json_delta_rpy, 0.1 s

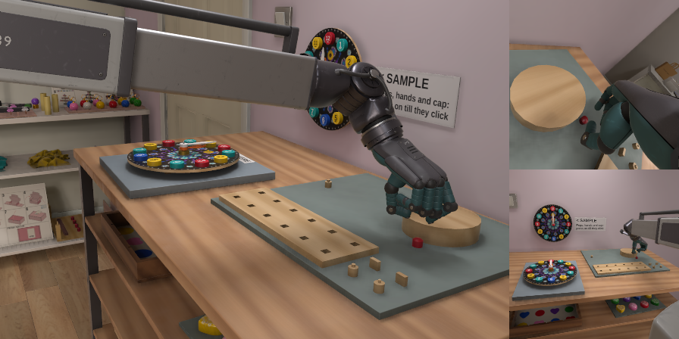R 786 -255 48, 0 -3 -100, 23 -97 2, 9, tips 18 28 104, 18 67 105, 6 36 87, -9 31 79, -18 32 70. Base. Camera 137 -738 350, 55 79 -27, 82 -57 2

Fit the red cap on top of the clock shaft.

{"arm": {"position": {"x": -0.2, "y": 0.2, "z": -1.3}}}
